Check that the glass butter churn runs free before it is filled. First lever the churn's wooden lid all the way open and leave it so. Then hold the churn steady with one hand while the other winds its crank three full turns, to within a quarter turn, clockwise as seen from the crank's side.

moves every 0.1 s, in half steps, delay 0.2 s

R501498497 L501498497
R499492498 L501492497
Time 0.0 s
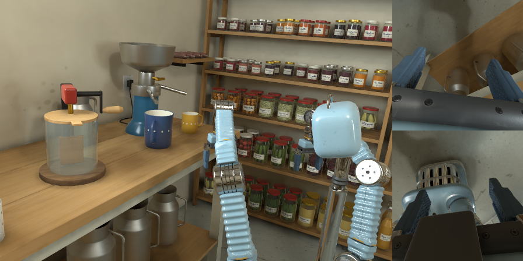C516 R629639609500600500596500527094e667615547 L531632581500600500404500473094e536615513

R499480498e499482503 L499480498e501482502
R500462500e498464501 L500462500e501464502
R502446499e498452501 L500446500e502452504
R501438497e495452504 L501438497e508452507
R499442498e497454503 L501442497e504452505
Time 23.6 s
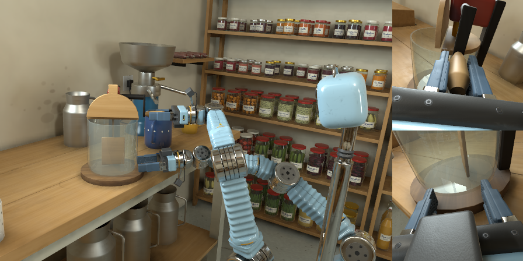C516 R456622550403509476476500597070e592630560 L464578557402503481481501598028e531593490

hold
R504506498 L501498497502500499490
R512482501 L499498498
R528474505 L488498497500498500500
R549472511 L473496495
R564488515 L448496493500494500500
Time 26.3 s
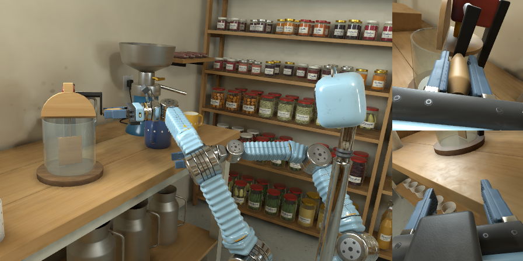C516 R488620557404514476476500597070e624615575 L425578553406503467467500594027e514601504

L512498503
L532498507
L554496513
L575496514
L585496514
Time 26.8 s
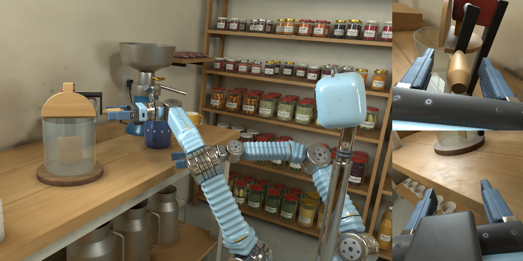C516 R488620557404514476476500597070e624615575 L429578554406503467467500594070e515600504

L595496512
L598496513
L594496512
L580496512
L550498508
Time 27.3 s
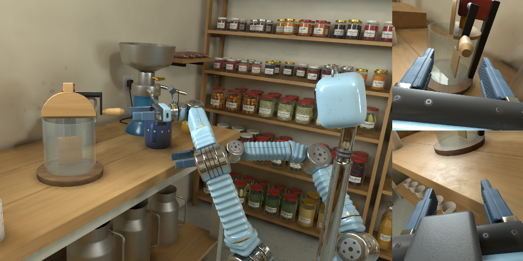C516 R488620557404514476476500597070e624615575 L451578558406503467467500594070e520597501

hold
L504498498
hold
hold
R502496499
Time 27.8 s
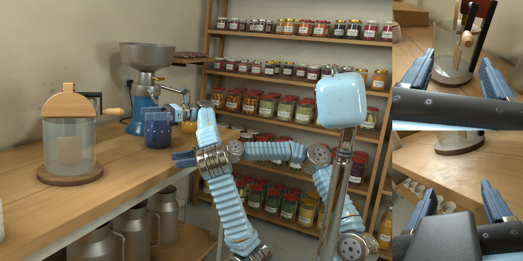C516 R488620557404514476476500597070e624615575 L459578559406503467467500594070e522597502

hold
hold
hold
hold
hold
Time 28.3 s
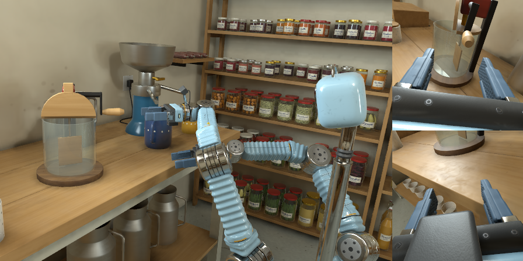C516 R488620557404514476476500597070e624615575 L459578559406504467467500594070e522597502

hold
hold
hold
hold
hold
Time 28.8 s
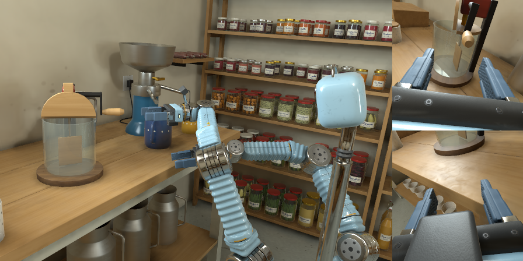C516 R488620557404514476476500597070e624615575 L459578559406504467467500594070e522597502

done
